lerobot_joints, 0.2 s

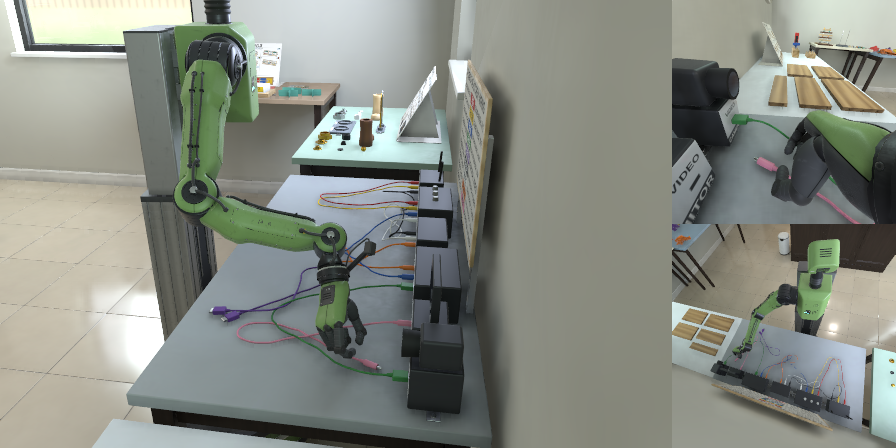R joints -5 45 83 -72 129, 408 -589 27, 44 -17 -88, -38 -92 -1, 10, tips 17 29 107, 18 65 108, 6 43 74, -10 41 66. Torso joints 763. Base. Camera 400 -1417 663, -4 91 -41, 100 4 0
{"j1.pos": -5.1, "j2.pos": 44.9, "j3.pos": 83.0, "j4.pos": -72.5, "j5.pos": 128.6, "grip.pos": 10, "thumb_x.pos": 17.2, "thumb_y.pos": 29.2, "thumb_z.pos": 106.5, "index_x.pos": 17.5, "index_y.pos": 64.7, "index_z.pos": 107.6, "middle_x.pos": 6.2, "middle_y.pos": 43.3, "middle_z.pos": 74.0, "ring_x.pos": -10.2, "ring_y.pos": 40.5, "ring_z.pos": 66.2, "t1.pos": 762.6, "forward.pos": 0.0, "left.pos": 0.0, "turn_left.pos": 0.0}

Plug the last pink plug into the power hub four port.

{"j1.pos": -3.5, "j2.pos": 44.3, "j3.pos": 81.2, "j4.pos": -72.2, "j5.pos": 127.1, "grip.pos": 10, "thumb_x.pos": 17.1, "thumb_y.pos": 29.5, "thumb_z.pos": 106.4, "index_x.pos": 17.3, "index_y.pos": 64.8, "index_z.pos": 107.6, "middle_x.pos": 6.3, "middle_y.pos": 43.4, "middle_z.pos": 74.5, "ring_x.pos": -10.2, "ring_y.pos": 40.1, "ring_z.pos": 66.2, "t1.pos": 762.5, "forward.pos": 0.0, "left.pos": 0.0, "turn_left.pos": 0.0}
